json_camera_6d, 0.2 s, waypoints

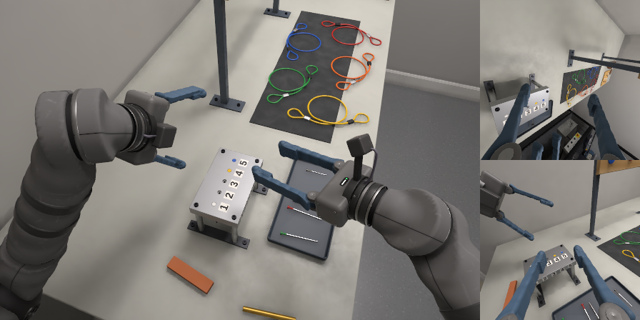R 62 4 567, -70 -32 63, 67 -60 44, 60. L -100 -59 586, 31 -9 95, 30 -93 -19, 124. Camera 650, 0 -59 -80
{"right": {"position": [0.062, 0.004, 0.567], "rotation": [-0.237, -0.731, -0.640, 0.669, -0.600, 0.438], "gripper": 0.060}, "left": {"position": [-0.100, -0.059, 0.586], "rotation": [-0.900, -0.345, 0.265, 0.302, -0.934, -0.191], "gripper": 0.124}}

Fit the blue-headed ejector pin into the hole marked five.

{"right": {"position": [0.072, 0.007, 0.551], "rotation": [-0.235, -0.731, -0.640, 0.664, -0.602, 0.444], "gripper": 0.060}, "left": {"position": [-0.102, -0.062, 0.584], "rotation": [-0.901, -0.346, 0.263, 0.303, -0.934, -0.190], "gripper": 0.124}}
